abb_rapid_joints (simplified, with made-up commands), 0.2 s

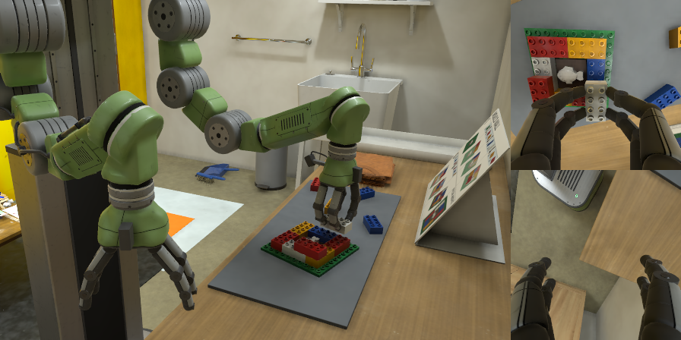R joints 14 -32 86 61 116 152 67, 431 -282 927, 0 0 -100, 82 57 0, 126, tips 18 -74 147, 18 74 147, -18 74 147, -18 -74 147. L joints 2 2 43 70 116 153 16, 523 212 878, 0 0 -100, 14 99 0, 25, tips 18 20 145, 18 -21 145, -18 -20 146, -18 21 146. Torso joints 712. Base. Camera 880 -659 1333, -52 78 -35, 83 56 2
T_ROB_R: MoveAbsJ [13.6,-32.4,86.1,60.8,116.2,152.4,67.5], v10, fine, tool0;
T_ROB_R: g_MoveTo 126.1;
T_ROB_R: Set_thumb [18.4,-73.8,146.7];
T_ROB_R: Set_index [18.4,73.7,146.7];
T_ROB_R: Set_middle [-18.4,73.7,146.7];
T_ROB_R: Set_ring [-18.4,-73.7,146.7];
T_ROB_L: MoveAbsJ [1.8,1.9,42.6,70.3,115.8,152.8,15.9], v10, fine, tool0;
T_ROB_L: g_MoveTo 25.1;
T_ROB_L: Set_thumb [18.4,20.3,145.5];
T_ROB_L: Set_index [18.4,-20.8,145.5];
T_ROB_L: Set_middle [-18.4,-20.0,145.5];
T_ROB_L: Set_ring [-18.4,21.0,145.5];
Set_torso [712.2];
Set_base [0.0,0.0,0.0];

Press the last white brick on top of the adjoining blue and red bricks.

T_ROB_L: MoveAbsJ [1.8,1.8,42.6,70.4,115.8,152.8,16.0], v10, fine, tool0;
T_ROB_L: g_MoveTo 10.3;
T_ROB_L: Set_thumb [18.4,-4.5,133.9];
T_ROB_L: Set_index [18.4,13.8,127.7];
T_ROB_L: Set_middle [-18.4,16.5,126.8];
T_ROB_L: Set_ring [-18.4,-14.8,127.3];
